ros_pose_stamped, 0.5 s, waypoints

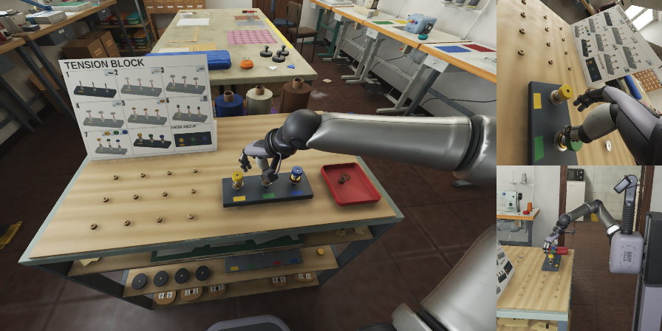R 457 -66 92, 0 -1 -100, 76 65 0, 38, tips 12 14 104, 20 65 105, 5 64 106, -8 34 55. Base. Head -7 47. Camera 129 -10 472, 68 -8 -73, -12 -99 0
pose: {position: {x: 0.4569, y: -0.0664, z: 0.0921}, orientation: {x: 0.419, y: 0.908, z: -0.003, w: 0.003}}
gripper: {position: 0.0383}
thumb: {thumb_x: 0.0125, thumb_y: 0.0137, thumb_z: 0.1044}
index: {index_x: 0.0205, index_y: 0.0649, index_z: 0.1051}
middle: {middle_x: 0.0051, middle_y: 0.0644, middle_z: 0.1055}
ring: {ring_x: -0.0082, ring_y: 0.0337, ring_z: 0.0554}
base: {forward: 0.0000, left: 0.0000, turn_left: 0.000}
head: {pan: -0.119, tilt: 0.819}

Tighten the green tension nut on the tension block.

pose: {position: {x: 0.4869, y: -0.1011, z: 0.0909}, orientation: {x: 0.419, y: 0.908, z: -0.001, w: 0.002}}
gripper: {position: 0.0385}
thumb: {thumb_x: 0.0118, thumb_y: 0.0132, thumb_z: 0.1043}
index: {index_x: 0.0204, index_y: 0.0649, index_z: 0.1051}
ring: {ring_x: -0.0083, ring_y: 0.0338, ring_z: 0.0550}
base: {forward: -0.0001, left: 0.0000, turn_left: 0.000}
